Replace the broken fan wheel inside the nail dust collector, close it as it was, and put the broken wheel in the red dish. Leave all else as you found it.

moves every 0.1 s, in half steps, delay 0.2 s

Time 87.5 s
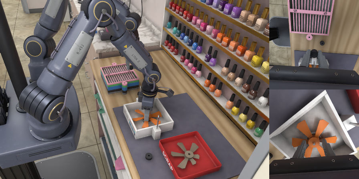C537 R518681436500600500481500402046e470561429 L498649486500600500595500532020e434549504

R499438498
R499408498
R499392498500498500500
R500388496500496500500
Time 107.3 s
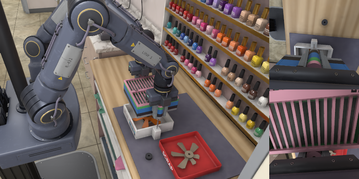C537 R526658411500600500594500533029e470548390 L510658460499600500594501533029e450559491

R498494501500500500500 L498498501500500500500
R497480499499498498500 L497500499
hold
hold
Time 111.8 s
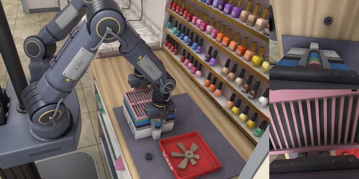C537 R526675411500600499594501533029e479555394 L510674460500600500594500533029e457565490

R497502502 L497506502
R497500502
hold
hold
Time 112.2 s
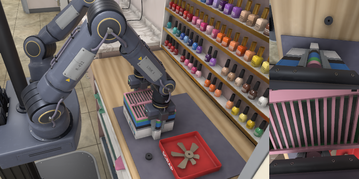C537 R526675411500600499594500533029e480556395 L510675460500600500594500533029e457566489

R498498501500500500500 L498498501500500500500
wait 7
R498498501500500500514 L498498501500500500514
hold
hold
hold
hold
hold
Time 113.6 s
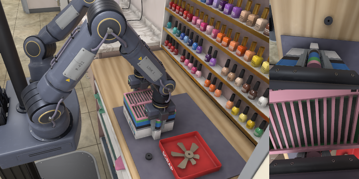C537 R527675411500600499594500533038e480556395 L510675460500600500594500533042e457566489

L497496499
R496486500502500499500 L496478500501500502500
R496470500 L497456502
R497454502502500499500 L498432501
R498442501 L498418501500498500500
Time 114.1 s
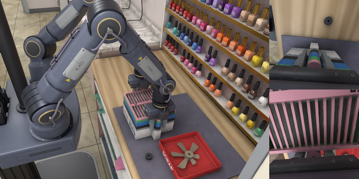C537 R527675411500600500594500533043e479555394 L510673460499600500594501533043e457565489

R498432501 L498414508500484500500
R497430499500498500500 L498422517500464500500
R493434488500488500500 L500450530500434500500
R488442475500472500500 L501484538500412500500
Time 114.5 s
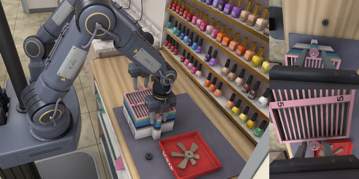C537 R526663411501600501594499533043e473550390 L510657461499600500593500537043e450559491

R481462453500452500500 L502498545500400500500
R474486437500436500500 L500500546501400502500
R472498429500430500500 L499500544503402501500
R473504430500428500500 L499498544502400499500
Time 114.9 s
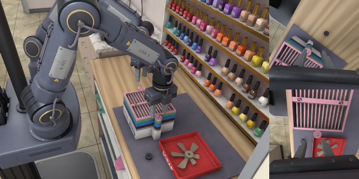C537 R524651405501600501585499552043e465546381 L510651468499600500555501584043e445555491

R473520435500432500500 L500498546500400500500
R476538445498440501500 L502502545500402500500
R483556461498458501500 L502524545500404500500
R490568483500480500500 L500548537500416500500
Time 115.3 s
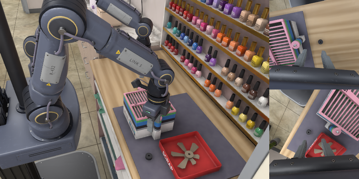C537 R519653390500600502549499587043e460545372 L511651478499600499484500599043e444553489

R496578493e554524518 L498576526500442500500
R497578499e559528524 L498596513502474499500
R498570501 L497602504
R497562499 L496598500
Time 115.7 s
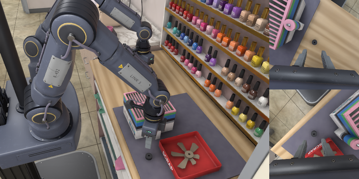C537 R516668385499600501530499595043e468549372 L511661485499600499430500572043e448557487

R498546501 L497580499
R497530502 L497554499
R497516502 L498528501
L498506501
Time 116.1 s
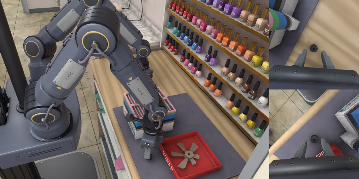C537 R517681385499600501530499595043e478555375 L511682486499600500428500570043e458566486

hold
hold
hold
hold
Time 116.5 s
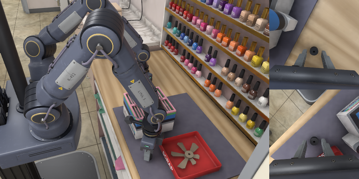C537 R516684385499600501530499595043e480556375 L511686486500600500429500570043e459568486

L497498502
R497498504 L497498504
hold
R498498501
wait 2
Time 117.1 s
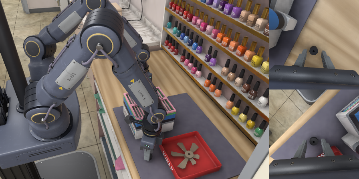C537 R516684385499600501530499595043e480556376 L511685486500600500429500570043e459568486

R500510500 L498510501
R502520499 L498522501
R500524500 L498524501
R498518501 L497520499
R498508501 L497510499
